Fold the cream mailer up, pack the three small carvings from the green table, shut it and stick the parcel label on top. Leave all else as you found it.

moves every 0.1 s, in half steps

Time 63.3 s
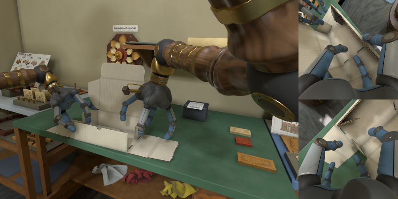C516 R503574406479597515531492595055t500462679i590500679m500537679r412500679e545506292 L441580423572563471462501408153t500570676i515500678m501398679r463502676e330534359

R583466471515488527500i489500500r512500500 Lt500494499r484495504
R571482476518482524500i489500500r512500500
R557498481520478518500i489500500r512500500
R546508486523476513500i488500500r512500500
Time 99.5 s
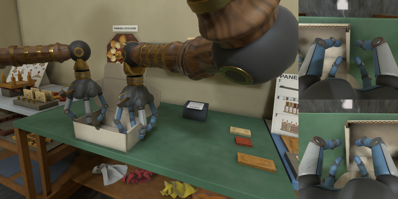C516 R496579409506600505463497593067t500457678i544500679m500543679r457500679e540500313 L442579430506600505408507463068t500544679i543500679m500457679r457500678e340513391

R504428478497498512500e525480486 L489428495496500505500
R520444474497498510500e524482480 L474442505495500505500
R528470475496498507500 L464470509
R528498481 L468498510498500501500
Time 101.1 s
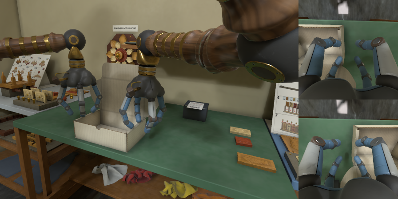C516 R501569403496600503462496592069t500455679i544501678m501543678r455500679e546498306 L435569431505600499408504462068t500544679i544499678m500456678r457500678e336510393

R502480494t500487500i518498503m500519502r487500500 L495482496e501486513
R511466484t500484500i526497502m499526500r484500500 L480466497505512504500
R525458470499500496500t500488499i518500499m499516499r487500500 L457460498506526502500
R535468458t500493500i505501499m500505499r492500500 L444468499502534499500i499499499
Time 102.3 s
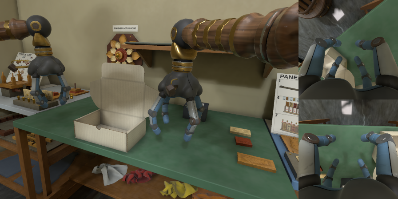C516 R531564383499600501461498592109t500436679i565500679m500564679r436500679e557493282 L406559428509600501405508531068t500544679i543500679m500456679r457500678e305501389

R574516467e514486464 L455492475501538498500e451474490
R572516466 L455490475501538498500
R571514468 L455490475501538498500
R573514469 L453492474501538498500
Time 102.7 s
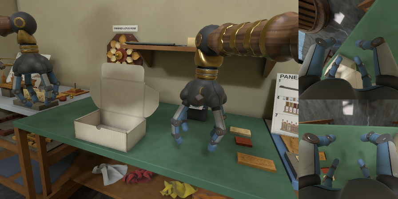C516 R547567376499600501461499592109t500436679i565500679m500564679r436500679e559491273 L396557422510599500419509558068t500544679i543500679m500456679r457500678e293496385

R574514467499500498500 L455492477501538498500
R574516467e507488475 L455492475501538496500
R571516468e508486477 L453490476501536496500
R572516466 L453490474501536498500
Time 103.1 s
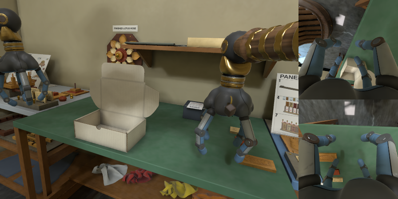C516 R563571369499600500461499592109t500436679i565500679m500564679r436500679e561489266 L387555417512599498439509578068t500544679i543500679m500456679r457500678e282491380

R572516466 L455490475501538498500
R567514469 L459492476501536498500
R559512473 L462492479501530498500
R538506482 L475496487498520499500
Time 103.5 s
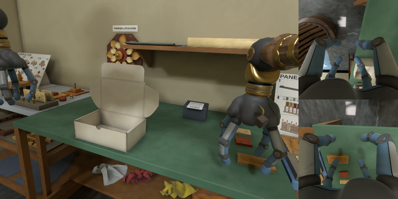C516 R577574363499600500461499592109t500436679i565500679m500564679r436500679e561488261 L378554412513599495460509591068t500544679i543500679m500456679r457500678e274485375

R515500492 L489498495498508499500
hold
hold
hold
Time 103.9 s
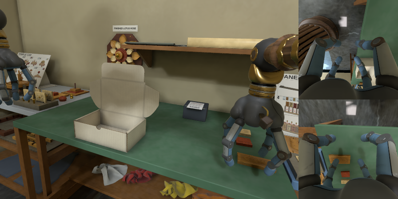C516 R578574363500600500461500592109t500436679i565500679m500564679r436500679e561488261 L378554412513599494462510592068t500544679i543500679m500456679r457500678e273484375

R499498498
B502500500
B509498499
B520494498
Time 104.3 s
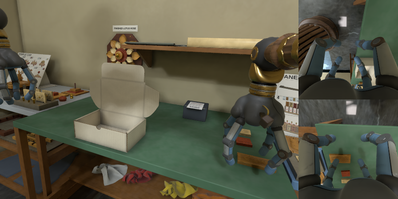C516 R580574364500600501461499592109t500436679i565500679m500564679r436500679e562488262 L379553413513599495462510592068t500544679i543500679m500456679r457500678e274484376

B531491498
B538489498
B540489498
B537490498
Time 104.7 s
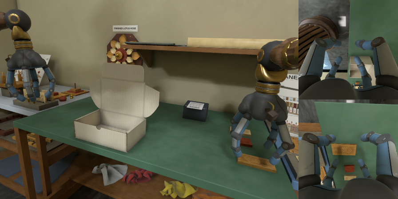C516 R592575377500600500462500592109t500436679i565500679m500564679r436500679e572488274 L392554428513599494462510592068t500544679i543500679m500456679r457500678e285484389

R495494495500500500500 B529492498
B517495498
hold
hold
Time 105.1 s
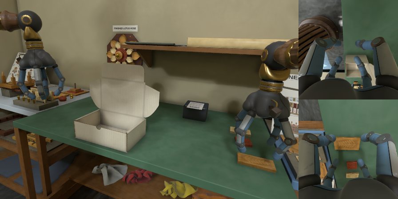C516 R596575381499600500462500593109t500436679i565500679m500564679r436500679e578488279 L396553432513599494463510592068t500544679i543500679m500456679r457500678e290484396

hold
hold
hold
hold
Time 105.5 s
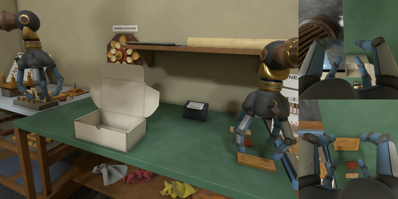C516 R595575381500600500462500593109t500436679i565500679m500564679r436500679e577488279 L396554432513599494463510592068t500544679i543500679m500456679r457500678e290484396

R501498498
hold
hold
hold
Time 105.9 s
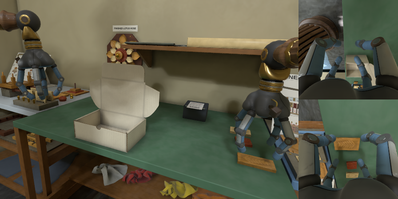C516 R596574381500600500462500593109t500436679i565500679m500564679r436500679e577488279 L396553432513599494463510592068t500544679i543500679m500456679r457500678e290484396

R502518499t500499500m500501500r499500500
R507540498500502500500
R507550496
R507548498501502498500
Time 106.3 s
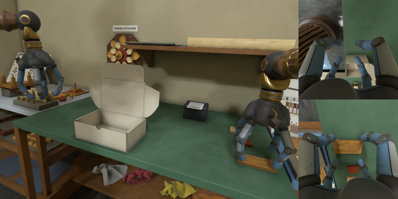C516 R597583381499600500463500593110t500435679i565500679m500565679r436500679e576491280 L396554432513599494463510592068t500544679i543500679m500456679r457500678e290484396

R503542497
R499534498
R496520499
Ri500501500
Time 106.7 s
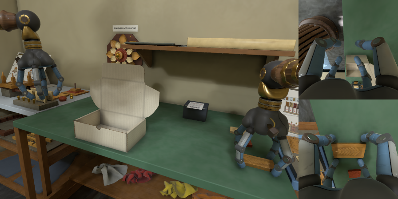C516 R598588380500600500464500593110t500435679i564499679m499565679r435500679e574494281 L396553432513599494463510592068t500544679i543500679m500456679r457500678e290484396

hold
hold
Rt500503500i497501500m501497500r503501500
R498508499t500509500i492501500m501492500r508501500
Rt500512500i488501500m500488500r512501500
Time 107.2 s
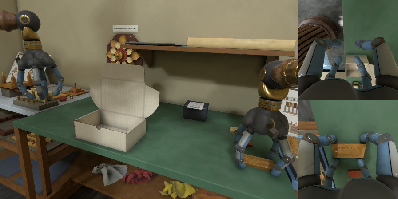C516 R598588381500600501464500593105t500438679i564499678m500563679r436500679e574494281 L396554432513599494463510592068t500544679i543500679m500456679r457500678e290484396

Rt500512500i488501500m500488500r512500500
Rt500513500i488501500m500488500r512500500
Rt500513500i489500500m500488500r512500500
Rt500502499i497500500m500497500r501500500
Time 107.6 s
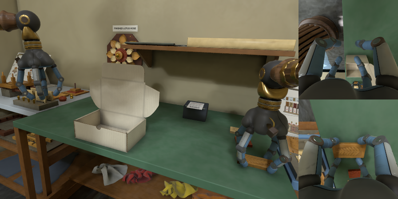C516 R598588381500600500464500593084t500450680i551499679m500553679r448501679e574494282 L396554432513599494463510592068t500544679i543500679m500456679r457500678e290484396

Rt500503498i497501499m500495498r505498498
R499510498t500507497i492502497m500490497r510497497
Rt500510497i489503497m501488497r514498496
Rr513497497
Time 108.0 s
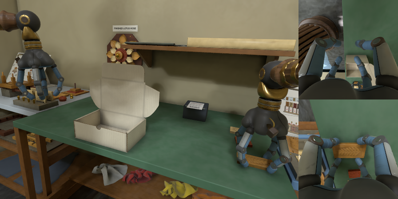C516 R598588381500600500464500593081t500450678i550499678m499551678r449502678e574494282 L396554432513599494463510592068t500544679i543500679m500456679r457500678e290484396

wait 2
R499490498
R499474498e510484501
R500460500t500508498m503490498r512495497
R499460498
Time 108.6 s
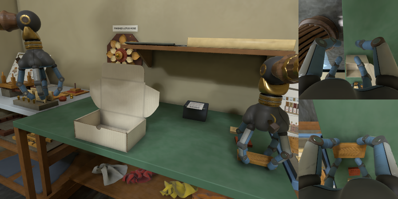C516 R598584381500600500464500593080t500451678i550499678m498550678r449502678e575492281 L396554432513599494463510592068t500544679i543500679m500456679r457500678e290484396

R499474498
hold
R498498499i490504498m504491498r512493497
hold
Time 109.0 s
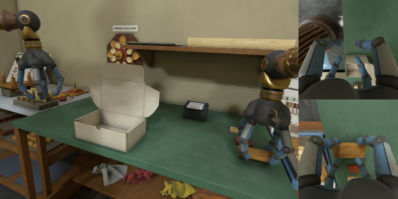C516 R598581381500600500464500593080t500451679i550499678m498550678r449502678e576491280 L396554432513599494463510592068t500544679i543500679m500456679r457500678e290484396

hold
R499498498i490505497m505491497r512493497
R486494498
R462488502
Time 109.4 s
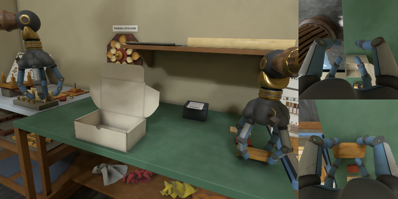C516 R596580381500600500464500593080t500451679i549499678m498550678r449501678e576491280 L396554432513599494463510592068t500544679i543500679m500456679r457500678e290484396

R436480505
R415474507e496506499
R402472508m506491498r512492497e497506503
R400470509e495508509
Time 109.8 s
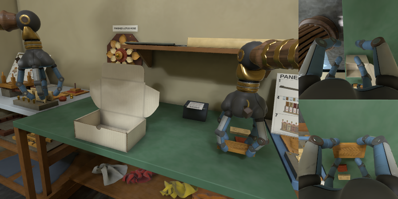C516 R577575382501600500464500593080t500451679i549499678m498550678r449501678e575492278 L396554432513599494463510592068t500544679i543500679m500456679r457500678e290484396

R400470507499498502500e494510513
R400470509e495512519
R400472509e493514525
R400472509i490506497m507491498e492514529
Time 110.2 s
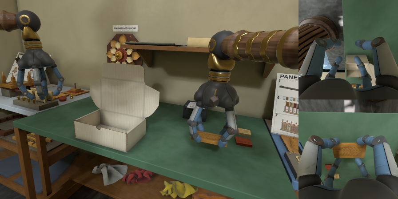C516 R555569384501600500463500593080t500451679i549499678m498550678r449501678e574495281 L396554432513599494463510592068t500544679i543500679m500456679r457500678e290484396

R399474511e490516537
R398478515e489518547
R401484520e487518554
R401488526
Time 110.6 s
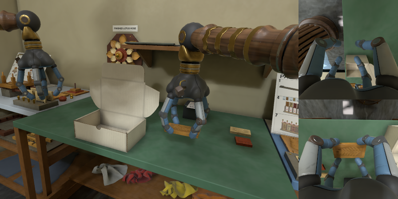C516 R533564388500600500463500593080t500451679i549499678m498550678r449501678e571498289 L396554432513599494463510592068t500544679i543500679m500456679r457500678e290484396

R403492533
R402496537i490507497m508491497
R404500539500498500500
R406502540
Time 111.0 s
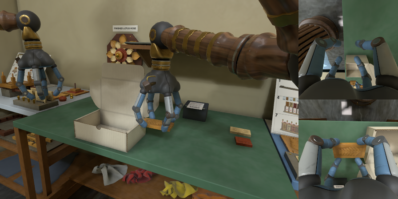C516 R512564396501600500463501593080t500451679i550499678m498550678r449501678e565504305 L396554432513599494463510592068t500544679i543500679m500456679r457500678e290484396

R408502541e465514580
R406500540e461512580
R406500540e455512579
R406500540e452510576
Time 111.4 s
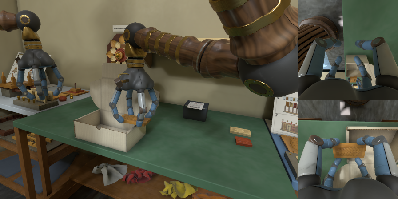C516 R491564406501600499463501593080t500451679i550499678m498550678r449501678e556507323 L396554432513599494463510592068t500544679i543500679m500456679r457500678e290484396

R408500541e450508575
R408502541e446506574
R417502535e451504565
R434500529e459500551
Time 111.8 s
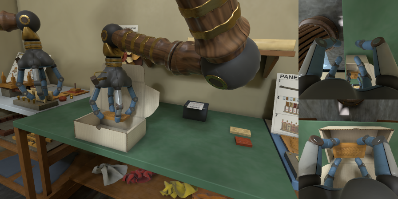C516 R471565414501600499462501593080t500451679i550499678m498550678r449501678e544508339 L395554433513599494463510592068t500544679i543500679m500456679r457500678e290484396

R458498517
R482496505
hold
R503498497
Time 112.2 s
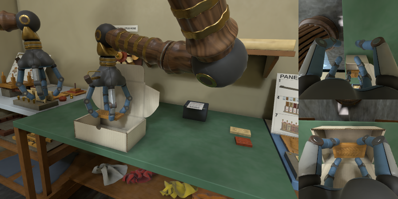C516 R467565416500600500462500593080t500451679i550499678m498550678r449501678e540508343 L396554432513599494463510592068t500544679i543500679m500456679r457500678e290484396

hold
hold
hold
R502500499
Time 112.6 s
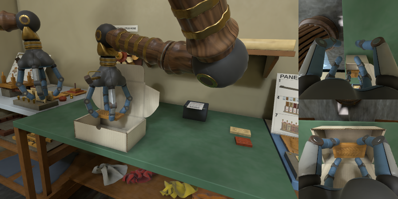C516 R468565416500600500462500593080t500451679i550499678m498550678r449501678e540508343 L395554432513599494463510592068t500544679i543500679m500456679r457500678e290484396

hold
hold
hold
R502516501
R503536503
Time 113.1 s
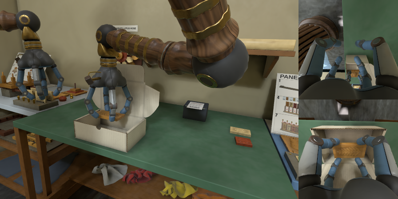C516 R468566416500600500462500593080t500451679i550499678m498550678r449501678e540508342 L396554432513599494463510592068t500544679i543500679m500456679r457500678e290484396

R503550503
R505554504
R503550503
R503546503e494508498
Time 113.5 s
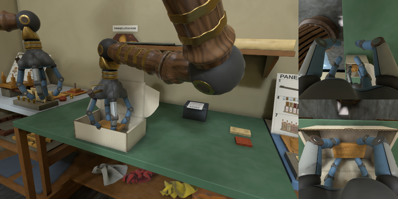C516 R469578418500600500462501593080t500451679i550499678m498550678r449501678e538511340 L396554432513599494463510592068t500544679i543500679m500456679r457500678e290484396

R502542501e494506498
R502536501e493508496
R501528498e493506496
R501518498
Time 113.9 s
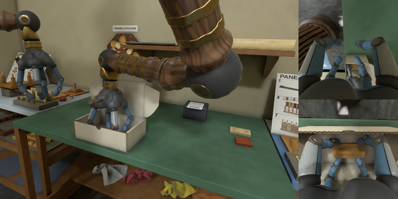C516 R469587418500600500462500593080t500451679i550499678m498550678r449501678e537513339 L396554432513599494463510592068t500544679i543500679m500456679r457500678e290484396

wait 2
Rt499506499i492504498m504493499r509496498
Rt500502499i497502499m502498499r503498499
Rt500499500i501500500m500501500r499500500
Ri501500500m500501500r499499500
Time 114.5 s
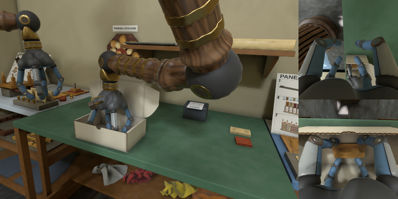C516 R469587418500600500462500593082t500449679i551498678m498551678r448502678e537513339 L396554432513599494463510592068t500544679i543500679m500456679r457500678e290484396

Rt500498500i502501500m501502500r498499500
Rt500497500i503501500m501503500r497499500
Rt500493500i507501500m501506500r494499500
Rt500488500i512502501m502512501r489498501
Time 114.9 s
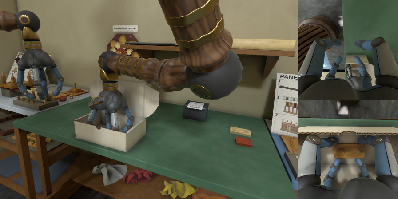C516 R469587418500600500462500593092t500444679i555499678m499555678r444501678e537513339 L396554432513599494463510592068t500544679i543500679m500456679r457500678e290484396

Rt500491500i513502501m502513501r488498501
Rt500496500i511501501m502511501r489498501
R501502498i508501500m501508500
Rt500501500m501505500r495499500
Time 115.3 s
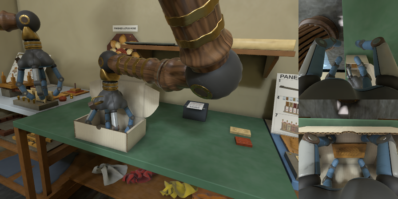C516 R469587418500600500462500593109t500437679i565500679m500566679r434500679e537513339 L396554432513599494463510592068t500544679i543500679m500456679r457500678e290484396

R501498496i503500500r497499500
R500476494i501500501m500500501r498500500
R498446493i497500500m500496500r502500500
R498416491i495500500m499494500r505501500
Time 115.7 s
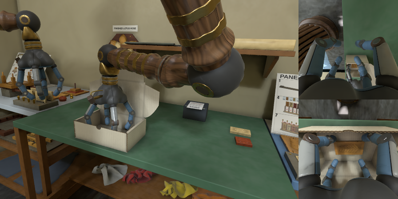C516 R469579417500600500462500593109t500438679i566501679m501566679r433499679e538512339 L396554432513599494463510592068t500544679i543500679m500456679r457500678e290484396

R504402487i495499500m499495500r506501500e520472516
R530414475m499497500e536474498
R560440465m500498500e548482470
R585470457i499500500e553490444
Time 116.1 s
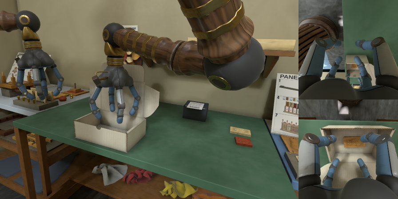C516 R477563412500600501462499593105t500438679i562500679m500563679r438500679e545508337 L395554432513599494463510592068t500544679i543500679m500456679r457500678e290484396

R598490453e555492428
R601498451e553492423
R600500453e549490422
R600500453e544488423
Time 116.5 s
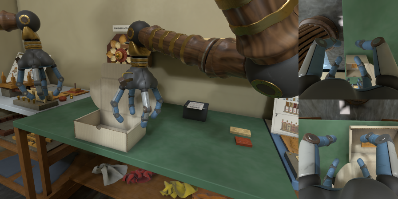C516 R499563402500600501462499593104t500438679i562500679m500562679r438500679e557506320 L396554432513599494463510592068t500544679i543500679m500456679r457500678e290484396

R600500453e543484423
R600500453e540480424
R600500453
R601500458
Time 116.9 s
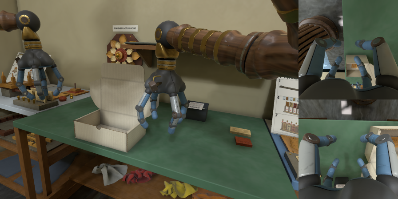C516 R521563393500600501462500593104t500438679i562500679m500562679r438500679e566503302 L396554432513599494463510592068t500544679i543500679m500456679r457500678e290484396

R603502465500504500500
R604508477500510500500
R606510492502516499500
R605514511502522499500e509488484
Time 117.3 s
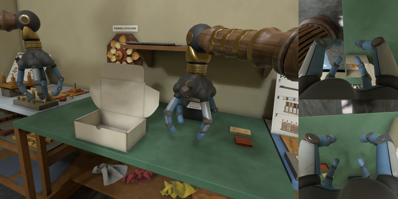C516 R541565390500600501469499595104t500438679i562500679m500562679r438500679e570500289 L396554432513599494463510592068t500544679i543500679m500456679r457500678e290484396

R603518525502526499500e508490502
R599520532504528499500e503496513
R596520535505528497500
R598520536505530497500
